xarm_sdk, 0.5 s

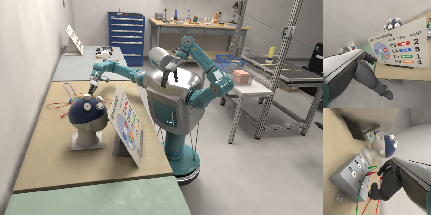R 574 -320 105, 51 -2 -86, 56 77 31, 17, tips 17 25 107, 17 69 108, 7 44 74. L 428 194 327, 0 0 -100, -100 0 0, 96, tips 15 12 123, 21 -106 124, 4 -106 125. Base. Camera 1441 915 793, -72 -54 -45, -63 77 8
right.set_servo_cartesian([573.6, -320.1, 105.4, 159.9, 23.6, 135.4])
right.set_gripper_position(151)
right.move_thumb(17.1, 24.6, 106.6)
right.move_index(17.2, 69.2, 107.7)
right.move_middle(6.6, 44.0, 74.4)
left.set_servo_cartesian([428.4, 194.2, 326.5, 180.0, 0.0, -90.0])
left.set_gripper_position(850)
left.move_thumb(15.2, 12.0, 123.1)
left.move_index(21.2, -105.7, 124.2)
left.move_middle(4.1, -106.2, 125.3)
base.move(0.0, 0.0, 0.0)

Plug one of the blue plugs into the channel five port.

right.set_servo_cartesian([571.7, -347.9, 100.2, 156.9, 9.4, 121.3])
right.set_gripper_position(150)
right.move_thumb(17.1, 24.4, 106.7)
right.move_index(16.7, 69.4, 108.0)
right.move_middle(6.6, 44.0, 74.5)
left.set_servo_cartesian([428.4, 194.2, 326.4, 179.9, 0.0, -90.0])
base.move(0.0, -0.2, 0.0)
